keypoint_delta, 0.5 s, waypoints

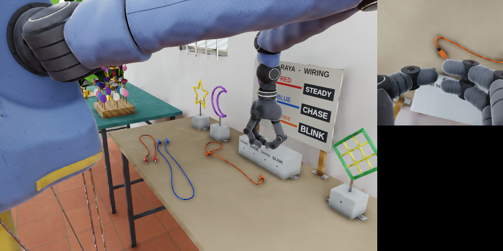R 262 418 915, 3 100 2, -68 1 73, 4, tips 0 -15 158, 15 12 160, -15 12 160. Base. Camera 562, -1 34 94, 100 2 0

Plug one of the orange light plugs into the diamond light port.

R499544502536496512485502483t500491500i500510500m500510500 B500500500
